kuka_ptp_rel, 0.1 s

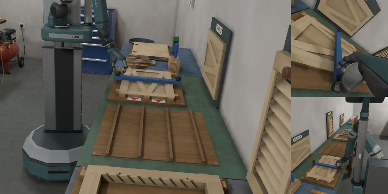R joints -53 37 132 -25 -2, 325 370 59, 2 -1 -100, 59 81 0, 44, tips 15 18 124, 24 76 125, 6 78 125. Torso joints 692. Base. Camera 2174 237 643, -92 15 -37, 13 99 8

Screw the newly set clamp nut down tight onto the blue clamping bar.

PTP_REL {A1 0.15, A2 0.23, A3 0.04, A4 -0.68, A5 -3.10}
GRIP(42.9)
SET_thumb({thumb_x 0.2, thumb_y -4.3, thumb_z -0.3})
SET_index({index_x 0.0, index_y 2.9, index_z -0.3})
